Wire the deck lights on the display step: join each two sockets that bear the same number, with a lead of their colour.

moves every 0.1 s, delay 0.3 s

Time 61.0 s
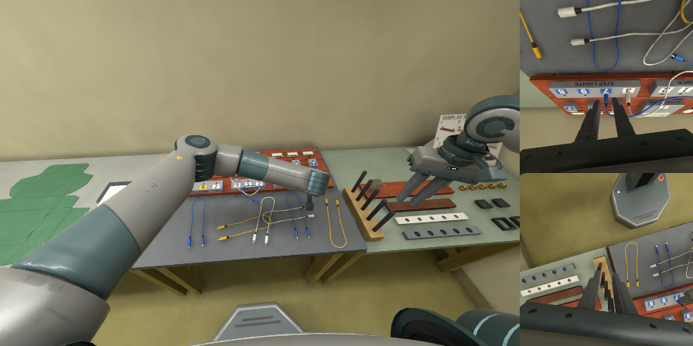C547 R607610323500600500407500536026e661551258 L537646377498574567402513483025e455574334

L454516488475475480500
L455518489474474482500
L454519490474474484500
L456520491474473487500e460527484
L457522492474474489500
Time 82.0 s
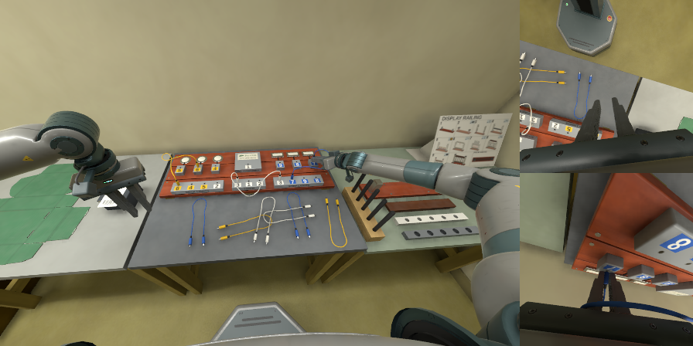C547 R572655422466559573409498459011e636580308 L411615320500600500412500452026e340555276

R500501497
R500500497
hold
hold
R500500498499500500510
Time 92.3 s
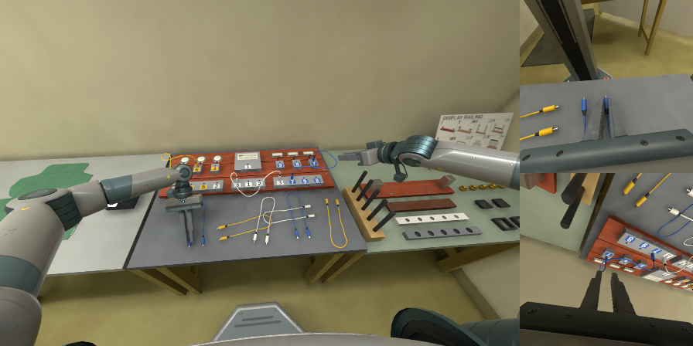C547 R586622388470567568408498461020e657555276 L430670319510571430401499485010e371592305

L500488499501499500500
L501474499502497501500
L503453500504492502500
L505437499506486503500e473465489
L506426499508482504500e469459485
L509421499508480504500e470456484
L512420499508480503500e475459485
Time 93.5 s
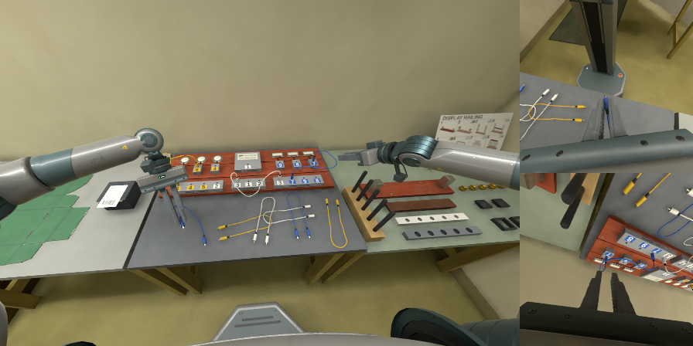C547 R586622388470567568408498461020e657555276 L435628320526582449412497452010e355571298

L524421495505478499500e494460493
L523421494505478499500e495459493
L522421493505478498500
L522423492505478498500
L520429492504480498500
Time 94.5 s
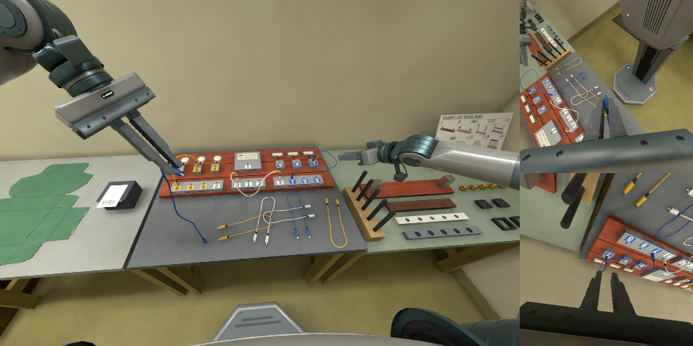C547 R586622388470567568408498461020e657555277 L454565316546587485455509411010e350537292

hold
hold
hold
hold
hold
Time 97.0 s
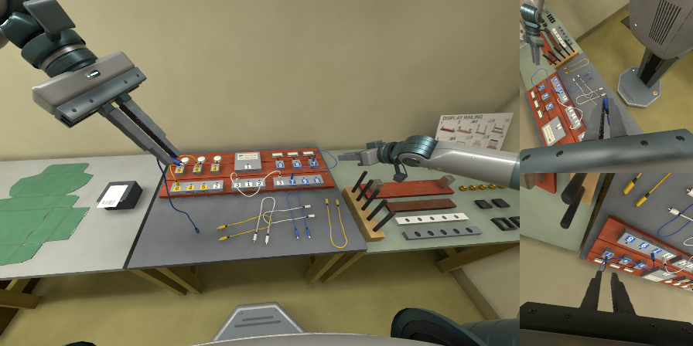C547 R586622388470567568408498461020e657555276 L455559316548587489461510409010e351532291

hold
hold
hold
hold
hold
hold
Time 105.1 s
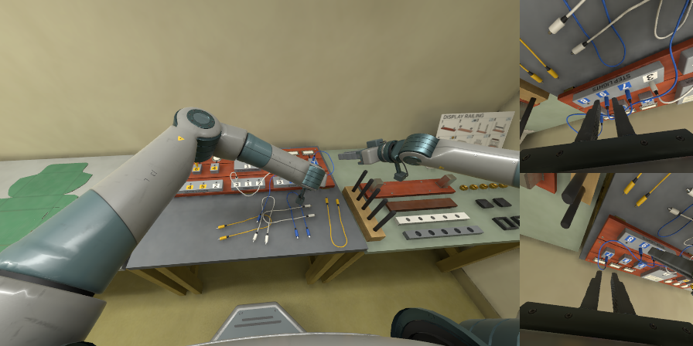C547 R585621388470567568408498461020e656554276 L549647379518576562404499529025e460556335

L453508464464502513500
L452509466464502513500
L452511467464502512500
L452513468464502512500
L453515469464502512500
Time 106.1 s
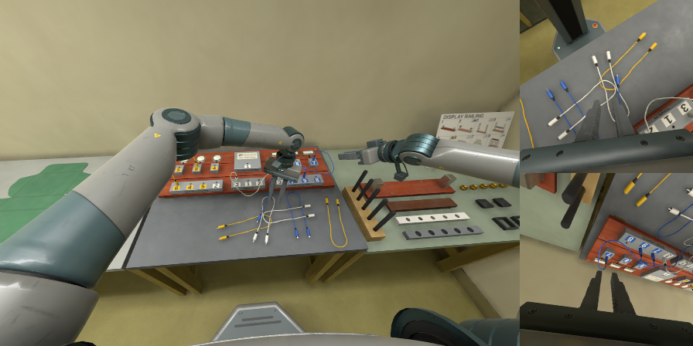C547 R586621388470567568408498461020e656554276 L514650352484596476408494538025e449561337

L482514489484501505500
L489509493490501503500
L494505495
hold
hold
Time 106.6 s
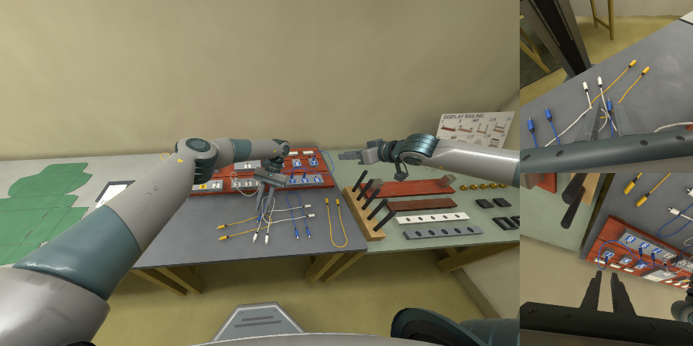C547 R586621387470567568408498461020e656554276 L499659344473575440409500541025e457578333

hold
L499499499
hold
L499503500504500499500
L499507500507500498500
L499513499508500497500
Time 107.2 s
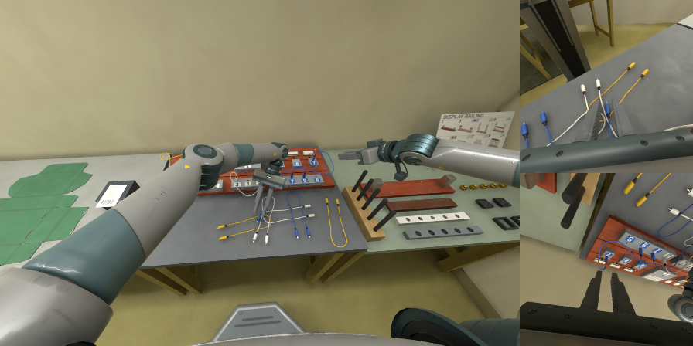C547 R586621388470567568408498461020e656554276 L498661343471571436409500541025e460580331

L499516499506499497500
L500515499
L500512499
L499506499501500500500
hold
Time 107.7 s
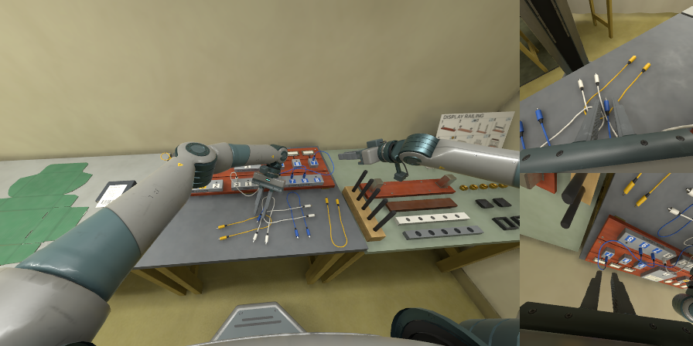C547 R586621388470567568408498461020e657554276 L498666343473576441409500541025e455580333

hold
L499499499500500500474
hold
hold
L499500498
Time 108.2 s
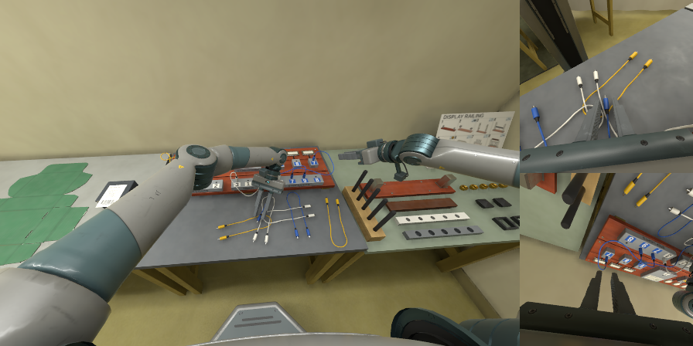C547 R586621388470567568408498461020e656554276 L498668343474577442409499541025e455581332

hold
hold
hold
hold
hold
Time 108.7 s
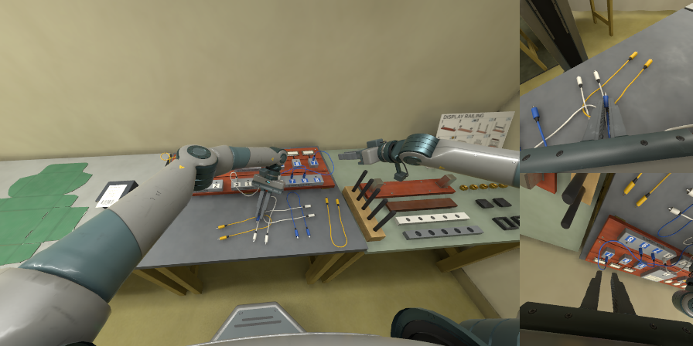C547 R586621388470567568408498461020e656554276 L498668343473577442409499541010e455582332

L502490501501500499500
L506479505503500497500
L513463512509501494500
L520451519514502490500
L530444528519502486500
L537443535522502484500
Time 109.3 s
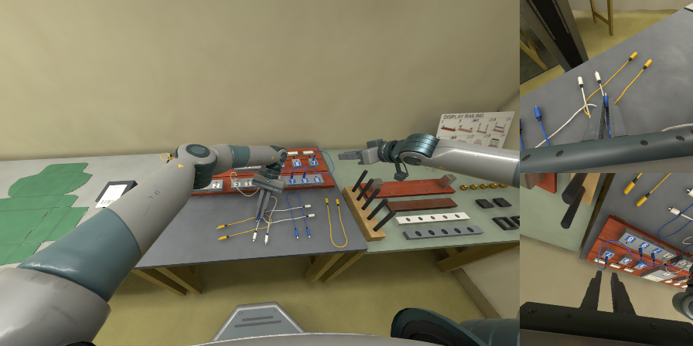C547 R586621388470567568408498461020e656554276 L498666344474578443409500541010e454580333

L544449541523502483500e498454505
L548455545524502483500
L551463548524503483500
L551469551525503484500
L547474555526503485500
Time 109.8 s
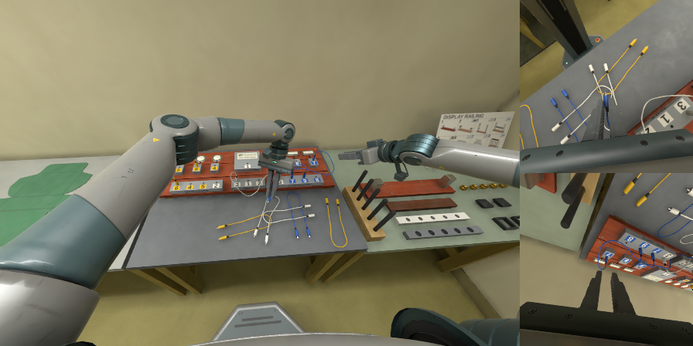C547 R586621388470567568408498461020e657554276 L511645356489593466410505544010e448560337

L541478560526503485500
L530484565527503485500
L516490569527503485500
L496498571527503486500
L480507569527503486500
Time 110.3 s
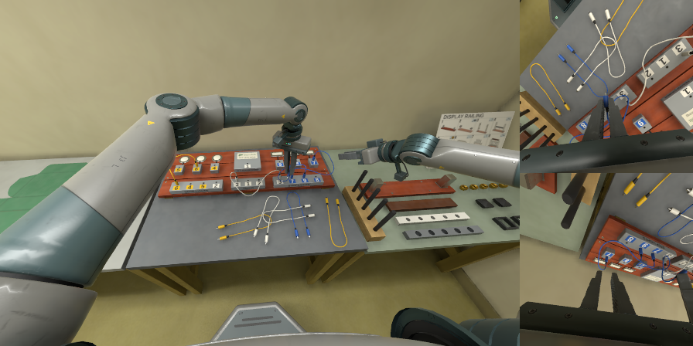C547 R586621388470567568408498461020e656554276 L532632378510599500414509551010e451550337

L470521562527502487500
L468533553526502488500
L474541537523502490500
L482543522519501492500
L490538508514501494500
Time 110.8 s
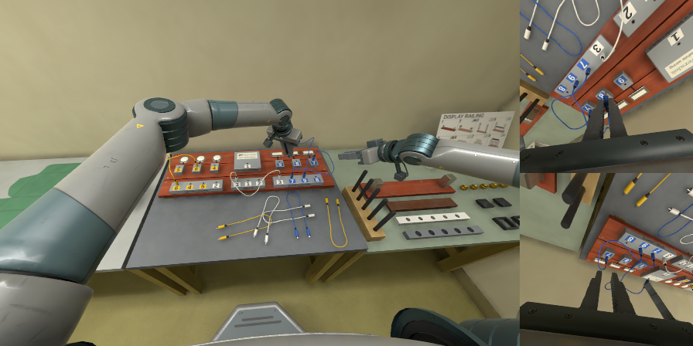C547 R585621388470567568408498461020e656554276 L532632407530589535418505557010e441554337

L495529501510501495500
L496517498
hold
hold
hold
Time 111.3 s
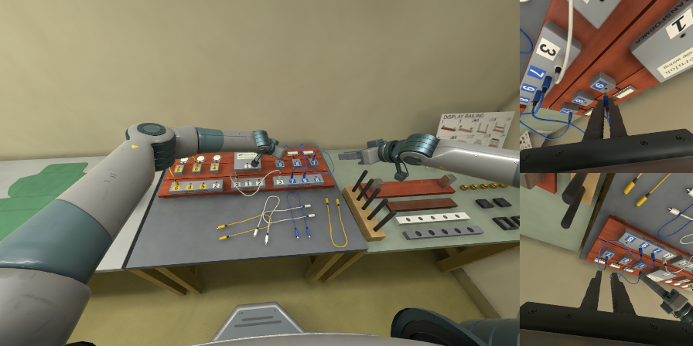C547 R586621387470567568408498461020e657554276 L526648417541573555420500559010e431569336

hold
hold
hold
hold
hold
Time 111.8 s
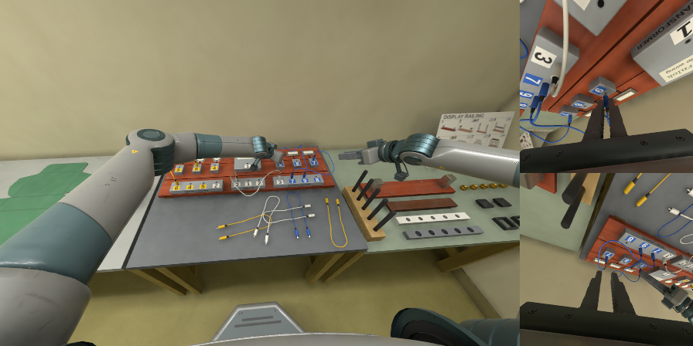C547 R586621387470567568408498461020e657554276 L525650417542571556420500560010e429571336

hold
hold
L499497499503500498500
L499496499505500496500
L499496499509500493500
L500495500511500491500
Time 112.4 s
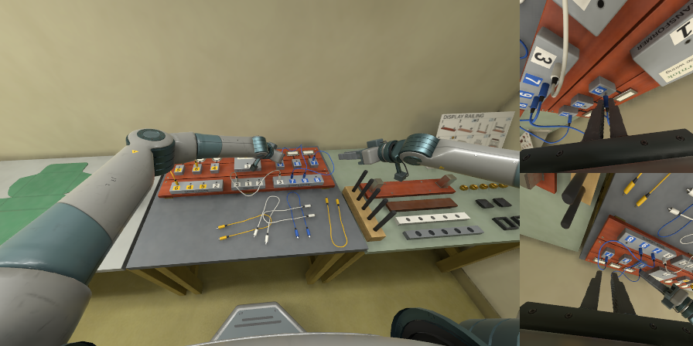C547 R586621387470567568408498461020e657554276 L525650417542571556420500560010e430571336

L501496500510500491500
L500497501508500493500
L500498500505500496500
hold
hold
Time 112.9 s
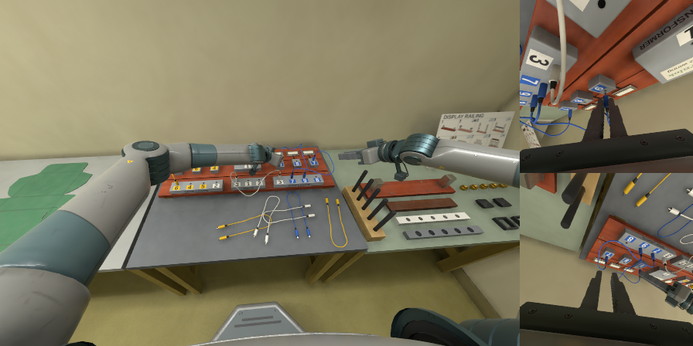C547 R586621387470567568408498461020e657554276 L526649417548561563420501560010e424580333

hold
hold
L499500499
L499502499
L499505499
L499507498
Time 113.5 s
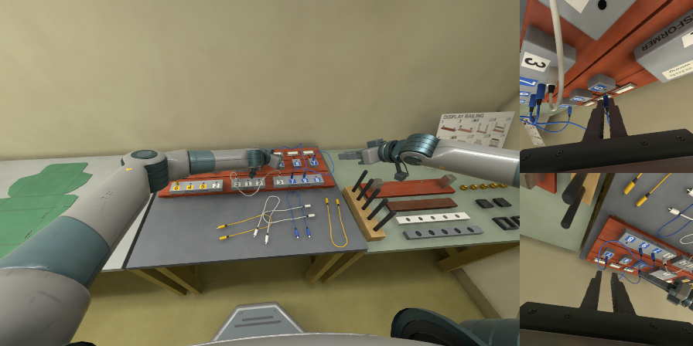C547 R586621388470567568408498461020e657554276 L526649418550556566420501560010e422585332

L499509498
L498511498
L498514498
L498516498
L498515498
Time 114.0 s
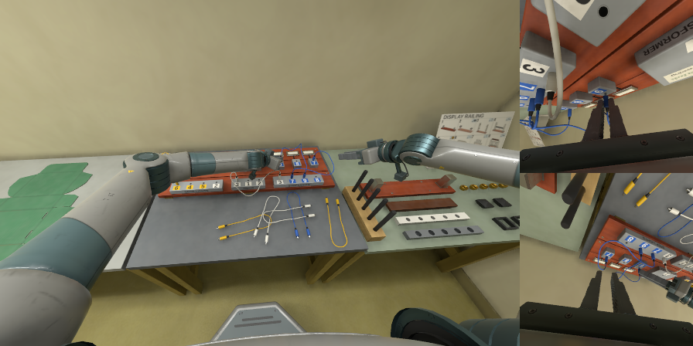C547 R586621388470567568408498461020e657554276 L526651418550556566420501560010e422586331

hold
L499506498
L499502498
L499499499
L499498499
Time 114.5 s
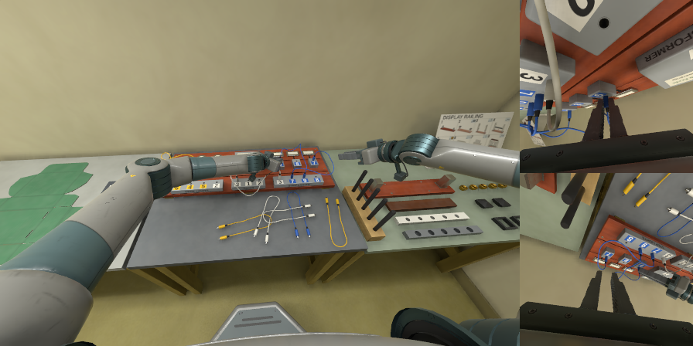C547 R586621388470567568408498461020e657554277 L526653419550554567420501560010e423590331

L500497499
hold
hold
L500497499501500499516
hold
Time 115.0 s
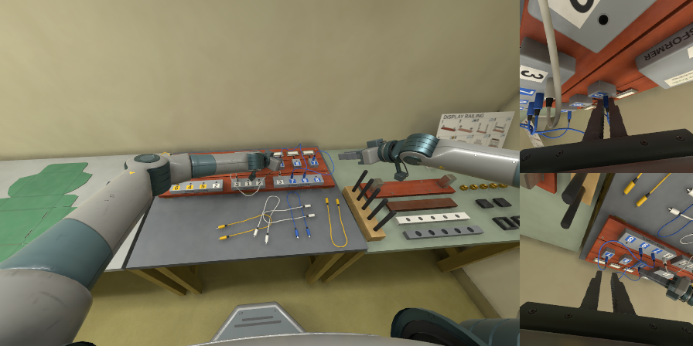C547 R586621388470567568408498461020e657554276 L526653418550557566420501560010e423587331

hold
hold
L495496495
L490491488499500500500
L483481477495500500500
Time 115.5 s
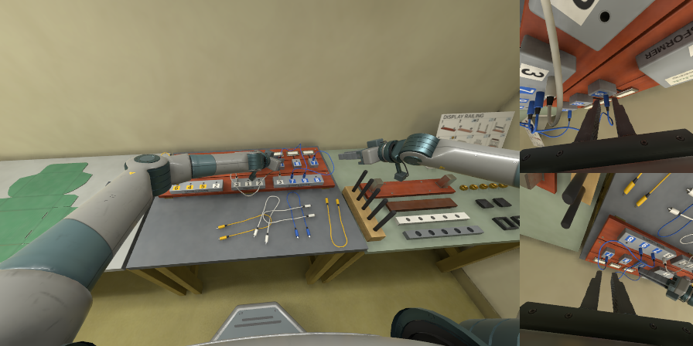C547 R586621388470567568408498461020e657554276 L526652418550556566420501560026e423588331

L476470465488500499500
L475465454479499499500
L482467445471499499500
L494475438465498500500e490442507
L506484434462497501500e506461507
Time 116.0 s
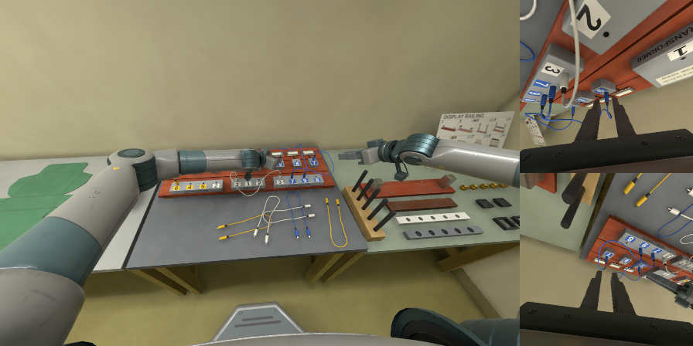C547 R586621387469567568408498461020e657554276 L520646410550560562419506559026e415583331

L513492431461496502500e516476507
L517500429460496504500
L517506430461495506500
L518511431461495508500
L518514433462494510500
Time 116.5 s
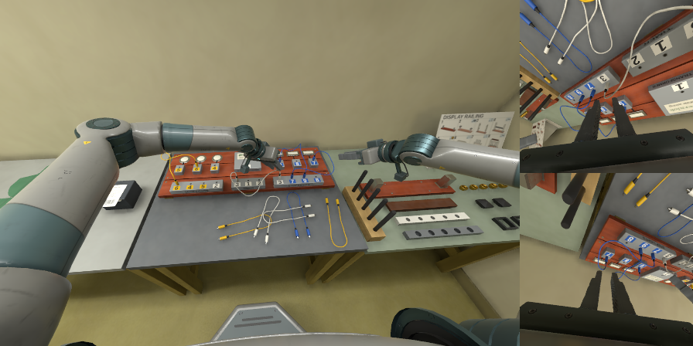C547 R586621388470567568408498461020e657554276 L519638385547584529417531545026e410562334

L517517435463494512500
L517518437464493513500
L517520438465493515500
L516523439466494517500
L516525442467494519500
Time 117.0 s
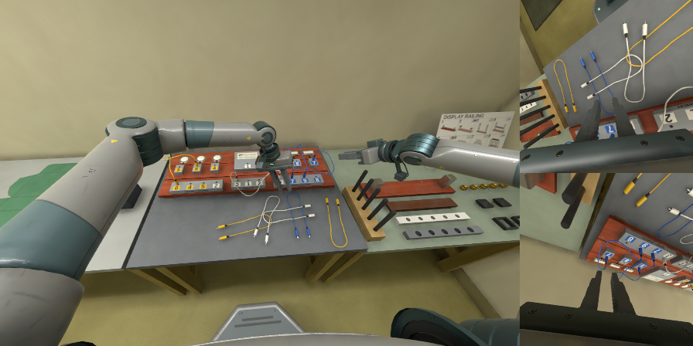C547 R586621388470567568408498461020e657554276 L526644358534593483409537518026e424563336

L515526447470495519500
L513525455474496518500
L510523464479497515500
L506518474485498511500
L504512483491499507500
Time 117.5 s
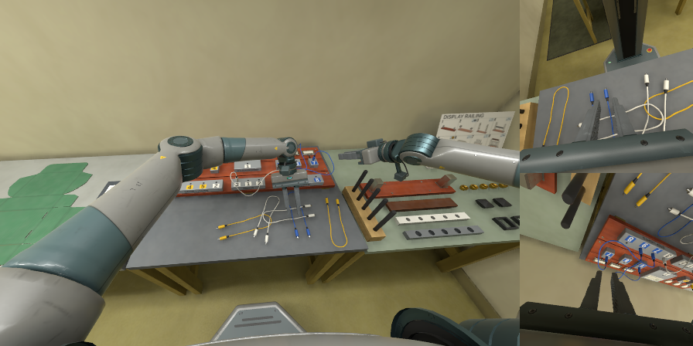C547 R586621388470567568408498461020e656554276 L533654334514581443401515496026e447576335

L501506491496500504500
L500502496
hold
hold
hold
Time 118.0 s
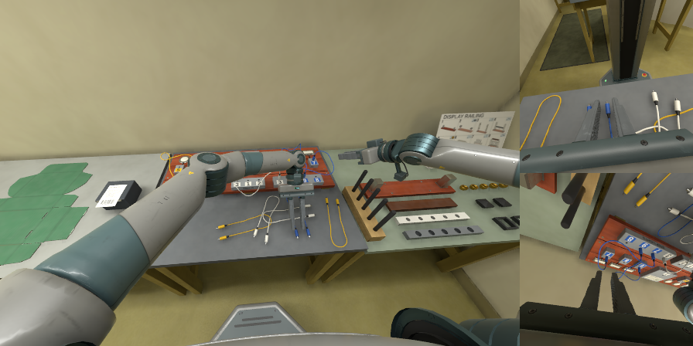C547 R585621388470567568408498461020e656554276 L535660326506571430400501493026e463585329

L499505498
L499512498500499500500
L499517498
L499518499
L499515499
L499511499
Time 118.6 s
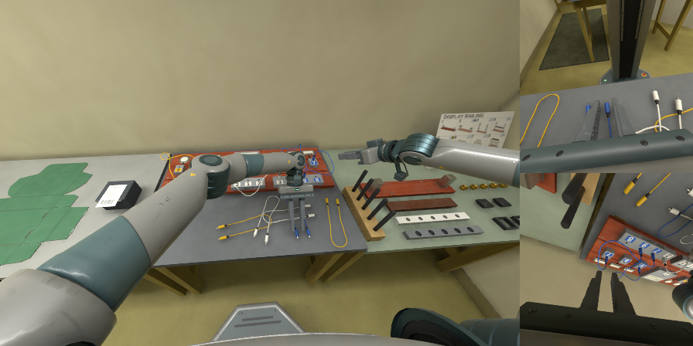C547 R586621388470567568408498461020e656554276 L535662326505571430400500493026e464586329

L499506499
hold
hold
L499499499500500500474
hold
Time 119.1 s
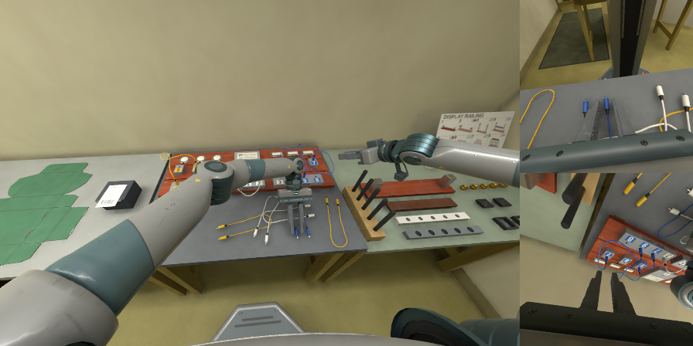C547 R586621388470567568408498461020e656554276 L535669326506571429400500492026e466590326

hold
hold
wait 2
L499489502501500499500
L499478508502501497500
L498463520506502493500e486472513
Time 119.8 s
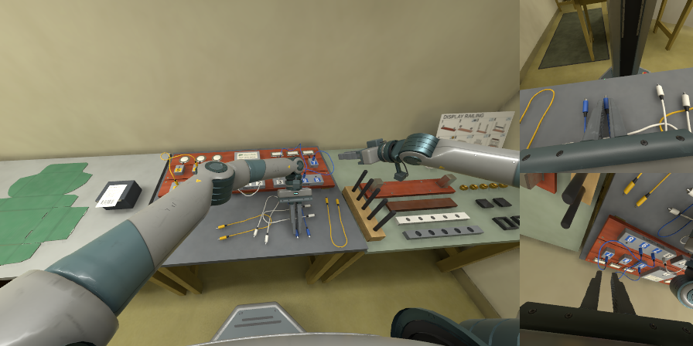C547 R586621388470567568408498461020e656554276 L535669326505570429400500492010e467590326

L498452531509502489500
L498445542511503486500
L498442545512504484500
L498437535513505484500
L498431520514505485500
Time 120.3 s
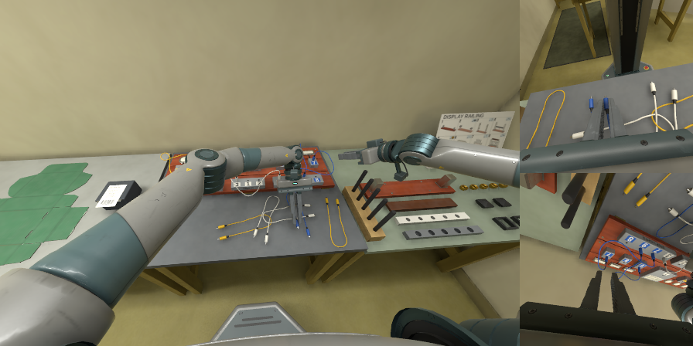C547 R585621388470567568408498461020e656554276 L535657333510575434401509494010e462583330

L497425504515505486500e455451512
L497423494515505486500e453450508
L496423488515505487500
L496424484514506487500
L497424482515506488500
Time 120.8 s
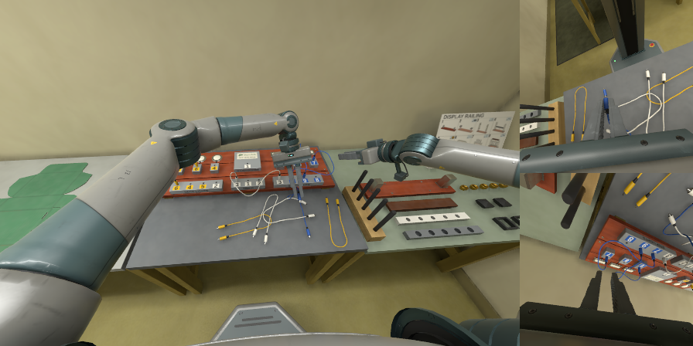C547 R586621387469567568408498461020e656554276 L535630344523583449405530505010e447565336

L497425480515506488500
L497425479516506489500e471455493
L497425478516506489500e473455491
L497426477516506490500e477454489
L496429477516506491500e480457488
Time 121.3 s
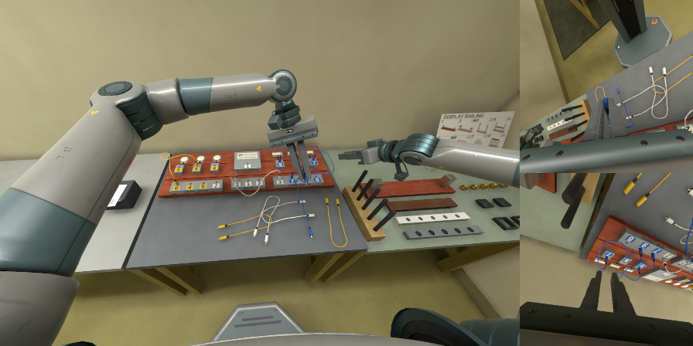C547 R586621388469567568408498461020e657554276 L534598338536587466413544521010e429545337

L497437479515506492500e484462488
L497446481513505493500e488468489
L498459486509504495500e492476491
L498470490506503496500e495484494
L499483494504502498500e499492497
